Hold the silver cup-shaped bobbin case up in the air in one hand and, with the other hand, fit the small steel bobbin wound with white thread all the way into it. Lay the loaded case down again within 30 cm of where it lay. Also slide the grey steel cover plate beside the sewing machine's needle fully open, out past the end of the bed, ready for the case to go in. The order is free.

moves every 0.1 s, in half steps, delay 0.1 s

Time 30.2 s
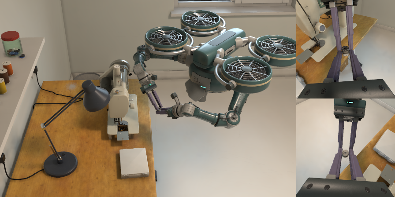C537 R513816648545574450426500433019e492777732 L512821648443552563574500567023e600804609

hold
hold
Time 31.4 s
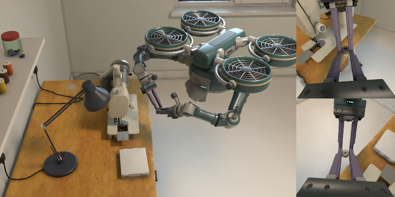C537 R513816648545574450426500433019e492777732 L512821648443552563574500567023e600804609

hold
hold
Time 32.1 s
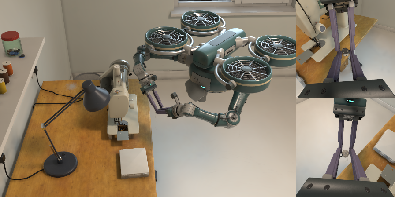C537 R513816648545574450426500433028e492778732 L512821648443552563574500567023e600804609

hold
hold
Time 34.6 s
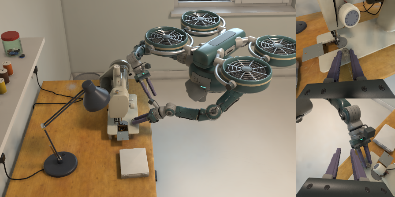C537 R504809665545574450426500433028e495776746 L477840649418552523527500596023e581808628

hold
L499502502
L499504502
L499504502
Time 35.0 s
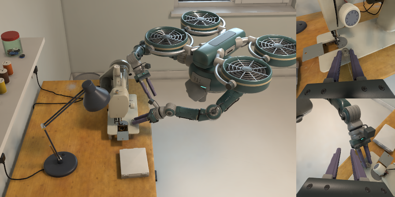C537 R504809665545574450426500433028e495776746 L477840649418552523527500596023e581808628

L500504500
L500504500
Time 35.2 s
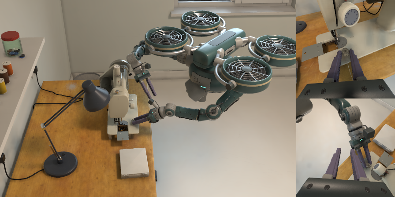C537 R504809665545574450426500433028e495776746 L477840650418552523527500596023e581808629

L500504500
hold
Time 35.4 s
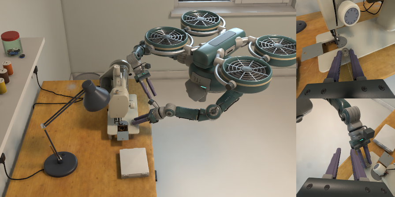C537 R504809665545574450426500433028e495776746 L477840650418552523527500596023e581809629

L500500500
hold
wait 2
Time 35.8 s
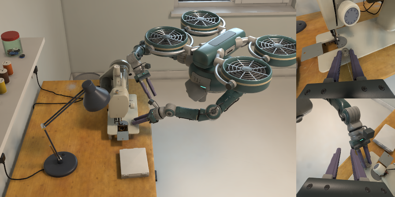C537 R504809665545574450426500433028e495776746 L477840650418552523527500596023e581808629

hold
hold
L500500500500500500513
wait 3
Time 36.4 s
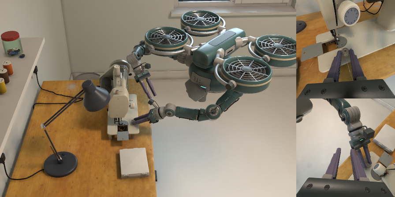C537 R504809665545574450426500433028e495776746 L477840650418552523527500596023e581808629

hold
hold
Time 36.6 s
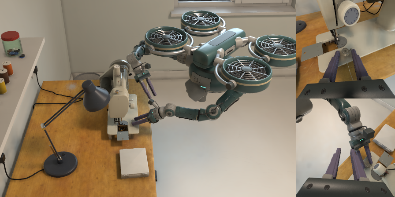C537 R504809665545574450426500433028e495776746 L477840650418552523527500596036e581808629

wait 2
L525480493
L550460485
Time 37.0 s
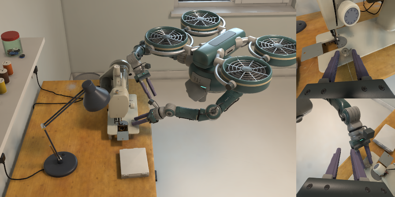C537 R504809665545574450426500433028e495776746 L477840650418552523527500596036e581808629

L564456478
L565460481
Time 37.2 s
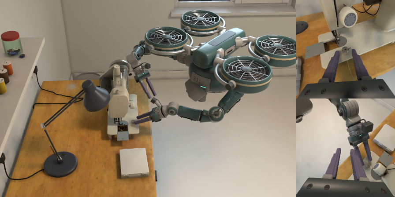C537 R504809665545574450426500433028e495776746 L482836648418552523527500596036e586810624

L557468484
L544476489
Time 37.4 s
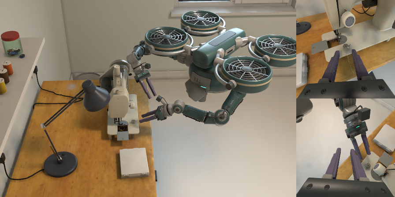C537 R504809665545574450426500433028e495776746 L489832646418552523527500596036e592811619

L524486495
hold
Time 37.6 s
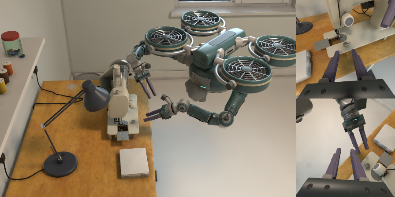C537 R504809665545574450426500433028e495776746 L494829645418552523527500596036e596811616

L500500500
hold
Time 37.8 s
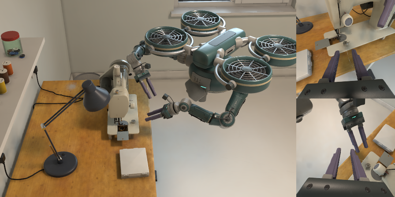C537 R504809665545574450426500433028e495776746 L495829645418552523527500596036e596811616

hold
hold
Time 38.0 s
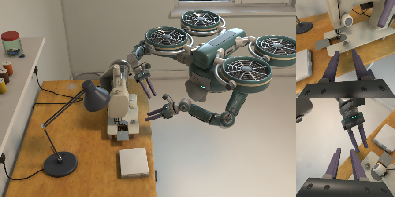C537 R504809665545574450426500433028e495776746 L495829645418552523527500596036e596811616

hold
hold
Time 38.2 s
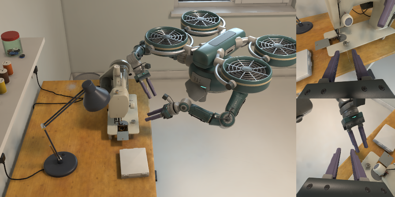C537 R504809665545574450426500433028e495776746 L495829645418552523527500596036e596811616

hold
hold
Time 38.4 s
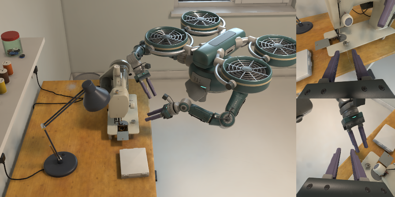C537 R504809665545574450426500433028e495776746 L495829645418552523527500596036e596811616

hold
hold
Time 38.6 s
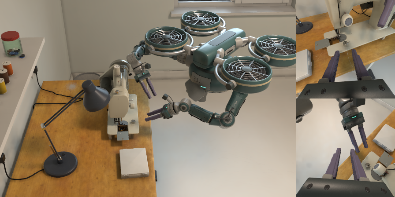C537 R504809665545574450426500433028e495776746 L495829645418552523527500596036e596811616

done
